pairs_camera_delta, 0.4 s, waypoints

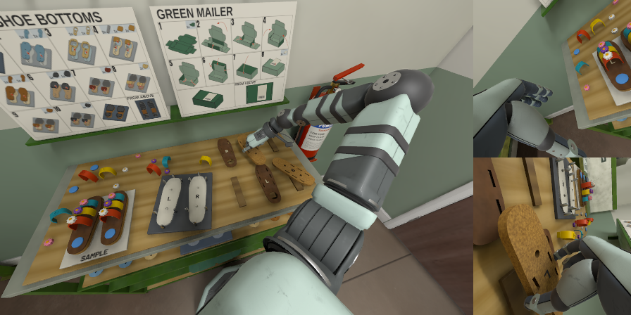R 63 -41 699, -20 30 93, -89 35 -30, 40, tips 12 3 105, 13 73 105, 6 38 53, -9 36 47. L -530 238 253, 0 65 76, 66 57 -49, 81, tips 13 10 103, 18 -89 104, 3 -89 105, -11 -90 102. Base. Head -41 49. Camera 1453, 0 -65 -76

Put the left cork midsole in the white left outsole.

R: position x=-136 y=+63 z=-68 rotation rx=-0.3 ry=+7.4 rz=+9.1 grip=-15 thumb thumb_x=+2 thumb_y=+23 thumb_z=-2 index index_x=+1 index_y=-21 index_z=-2 middle middle_x=+0 middle_y=+0 middle_z=+0 ring ring_x=+0 ring_y=+1 ring_z=+0 | L: position x=+0 y=+0 z=+0 rotation rx=+0.1 ry=+0.0 rz=+0.0 | base forward=+0 left=+0 turn_left=+0.0
